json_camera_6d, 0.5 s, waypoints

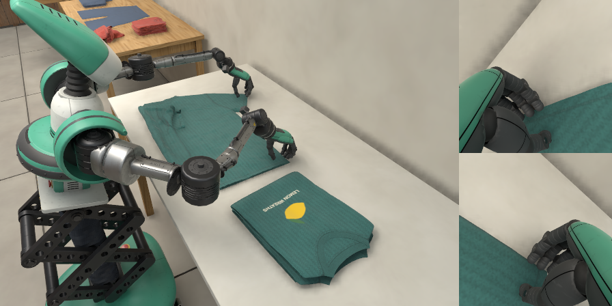R 176 5 1259, 6 79 61, 88 -33 33, 27, tips 15 26 125, 21 68 125, 4 67 125, -13 68 122, -27 70 109. L 61 -273 1639, 3 80 60, -99 12 -11, 26, tips 15 -26 124, 21 -67 125, 4 -68 125, -12 -67 122, -28 -70 109. Base. Camera 793, -4 -80 -60
{"right": {"position": [0.176, 0.005, 1.259], "rotation": [-0.462, -0.521, 0.718, 0.885, -0.329, 0.331], "gripper": 0.027, "thumb": [0.015, 0.026, 0.125], "index": [0.021, 0.068, 0.125], "middle": [0.004, 0.067, 0.125], "ring": [-0.013, 0.068, 0.122], "little": [-0.027, 0.070, 0.109]}, "left": {"position": [0.061, -0.273, 1.639], "rotation": [0.156, 0.592, -0.791, -0.987, 0.120, -0.105], "gripper": 0.026, "thumb": [0.015, -0.026, 0.124], "index": [0.021, -0.067, 0.125], "middle": [0.004, -0.068, 0.125], "ring": [-0.012, -0.067, 0.122], "little": [-0.028, -0.070, 0.109]}, "base": [0.000, 0.000, 0.000]}

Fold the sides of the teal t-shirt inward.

{"right": {"position": [0.177, 0.012, 1.265], "rotation": [-0.462, -0.521, 0.718, 0.885, -0.328, 0.331], "gripper": 0.027, "thumb": [0.015, 0.026, 0.125], "index": [0.021, 0.068, 0.125], "middle": [0.004, 0.068, 0.125], "ring": [-0.013, 0.067, 0.122], "little": [-0.028, 0.070, 0.109]}, "left": {"position": [0.061, -0.266, 1.644], "rotation": [0.157, 0.592, -0.791, -0.987, 0.120, -0.106], "gripper": 0.026, "thumb": [0.015, -0.026, 0.124], "index": [0.021, -0.067, 0.125], "middle": [0.004, -0.068, 0.125], "ring": [-0.012, -0.068, 0.122], "little": [-0.028, -0.069, 0.109]}, "base": [0.000, 0.000, 0.000]}
